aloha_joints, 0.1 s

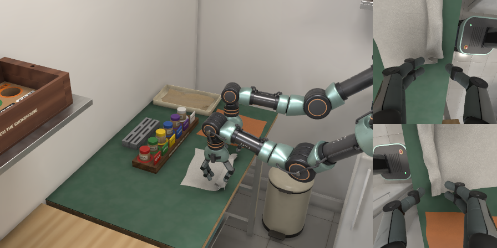R joints 44 -14 50 -4 -100 10, 596 -84 64, -11 9 -99, 99 -1 -11, 38, tips 0 -28 146, 12 27 147, -12 27 147. L joints 36 -12 64 -4 -104 7, 577 113 64, -7 -10 -99, -100 -1 7, 41, tips 0 29 145, 12 -28 147, -12 -28 147. Torso joints 779. Base. Camera 166 1326 1106, 34 -77 -54, -91 -42 2
[0.622, -0.213, 1.123, -0.071, -1.812, 0.129, 0.32, 0.000, 0.029, 0.145, 0.012, -0.028, 0.147, -0.012, -0.028, 0.147, 0.762, -0.244, 0.868, -0.067, -1.737, 0.182, 0.30, 0.000, -0.028, 0.146, 0.012, 0.027, 0.147, -0.012, 0.027, 0.147, 0.779, 0.000, 0.000, 0.000]

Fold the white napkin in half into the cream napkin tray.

[0.629, -0.223, 1.082, -0.085, -1.763, 0.126, 0.32, 0.000, 0.030, 0.145, 0.012, -0.028, 0.147, -0.012, -0.028, 0.147, 0.718, -0.253, 0.923, -0.111, -1.678, 0.169, 0.30, 0.000, -0.029, 0.145, 0.012, 0.027, 0.147, -0.012, 0.028, 0.147, 0.779, 0.000, 0.000, 0.000]
